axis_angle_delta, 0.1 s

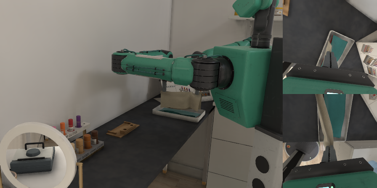R 508 -31 177, 13 -12 -98, 78 -59 17, 3. L 625 127 176, 14 -11 -98, 79 -59 18, 2. Base. Camera -777 868 567, 89 -37 -26, -38 -92 3

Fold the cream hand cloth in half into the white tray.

right position: 1.3 -0.7 0.1; rotation: -0.64 -0.69 -0.35 7.3; gripper: 0.5
left position: 1.8 -1.3 0.1; rotation: -0.62 -0.72 -0.31 7.2; gripper: 0.4
base: 0.0 0.0 0.0
